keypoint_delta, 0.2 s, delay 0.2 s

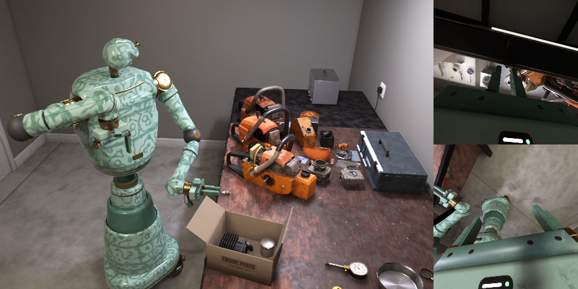R -379 684 1132, 0 100 1, -69 0 -72, 110. L -9 1022 1366, 98 -2 -20, 20 -2 98, 20. Camera 1897, 0 49 87, 100 1 0

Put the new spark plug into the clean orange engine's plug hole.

R500500500500500500500500500 L519505497
